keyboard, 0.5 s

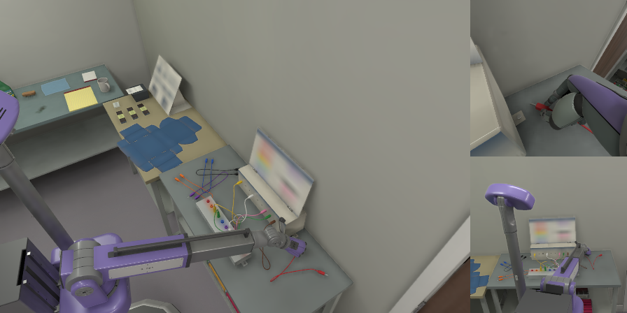R 262 1366 790, 17 86 48, 91 5 -41, 0, tips 17 39 122, 17 60 122, 7 33 75, -8 28 66, -17 30 57. Base. Camera 1392, -2 70 71, 100 3 0

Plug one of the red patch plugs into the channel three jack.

> a47 r92 s22 i3 e8 thumb -1 -9 6 index -1 8 4 middle 0 0 -4 ring 0 1 -2
